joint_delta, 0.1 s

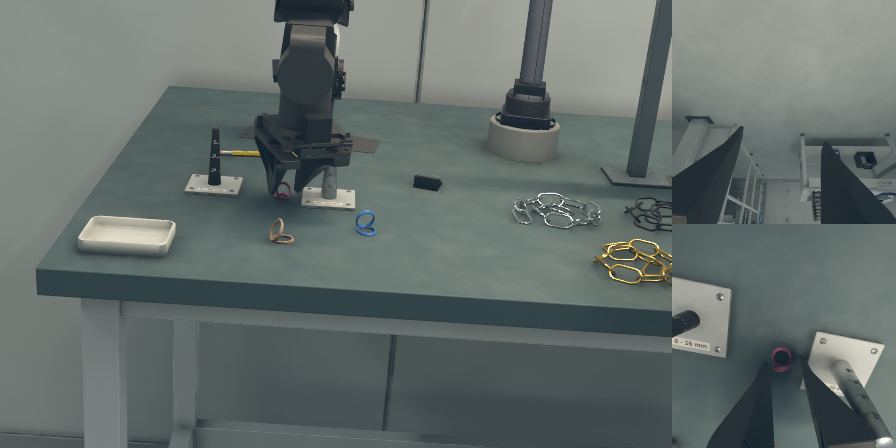R joints 10 14 113 56 91 -23, 322 -274 19, -5 -3 -100, -55 83 0, 30. L joints 1 50 36 67 93 -3, 596 298 116, 46 4 -89, 4 100 7, 75. Camera 1444 -16 412, -92 -16 -36, -19 98 7

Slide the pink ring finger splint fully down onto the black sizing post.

R500507507486500500500
